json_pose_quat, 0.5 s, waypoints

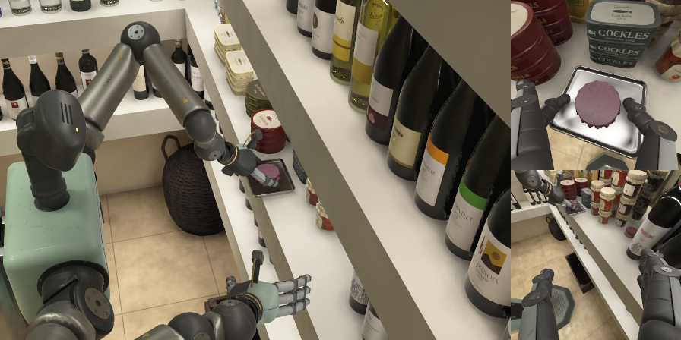R 433 -250 197, 46 68 -57, 86 -49 12, 126, tips 0 -75 145, 23 74 147, 0 74 147, -23 74 147. L 579 268 28, 70 22 -68, 22 -97 -8, 80, tips 0 51 145, 23 -94 137, 0 -47 147, -23 -94 137. Camera 196 -973 1148, 21 73 -65, 96 -26 2
{"right": {"position": [0.433, -0.250, 0.197], "rotation": [0.186, -0.749, -0.471, -0.427], "gripper": 0.126, "thumb": [0.000, -0.075, 0.145], "index": [0.023, 0.074, 0.147], "middle": [0.000, 0.074, 0.147], "ring": [-0.023, 0.074, 0.147]}, "left": {"position": [0.579, 0.268, 0.028], "rotation": [0.082, -0.914, -0.087, -0.388], "gripper": 0.080, "thumb": [0.000, 0.051, 0.145], "index": [0.023, -0.094, 0.137], "middle": [0.000, -0.047, 0.147], "ring": [-0.023, -0.094, 0.137]}}

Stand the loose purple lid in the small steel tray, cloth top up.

{"right": {"position": [0.433, -0.249, 0.197]}, "left": {"position": [0.559, 0.261, 0.065], "rotation": [0.081, -0.916, -0.088, -0.384], "gripper": 0.078, "thumb": [0.000, 0.048, 0.145], "index": [0.023, -0.099, 0.132], "ring": [-0.023, -0.099, 0.132]}}
